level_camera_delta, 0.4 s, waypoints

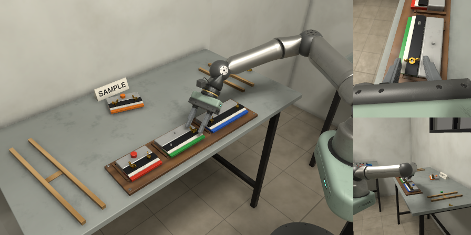R 64 711 870, -41 72 -56, -81 -1 59, 44. Camera 768, 0 61 79, 100 0 0

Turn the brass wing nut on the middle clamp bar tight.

R492496489534500475500
